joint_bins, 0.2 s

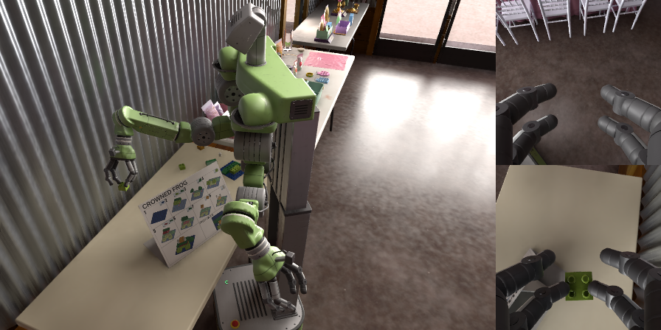R joints 0 -16 86 45 74 -125 75, 548 -77 355, 20 49 -85, 93 -38 0, 44, tips 18 -30 147, 18 30 147, -18 17 145, -18 -17 145. L joints 70 -37 96 73 90 138 -97, 75 606 450, -45 46 -77, 71 71 0, 43, tips 18 30 146, 18 -30 147, -18 -30 147, -18 30 147. Torso joints 811. Base. Camera 303 1101 1279, -17 -78 -60, -98 21 1

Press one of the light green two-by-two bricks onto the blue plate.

114 127 126 145 117 128 158 89 128 128 128 128 128 128 128 128 128 128 128 128 128 128 128 128 128 128 128 88 128 128 128 128 128 128 128 128 128 128 128 128 128 128 128 128
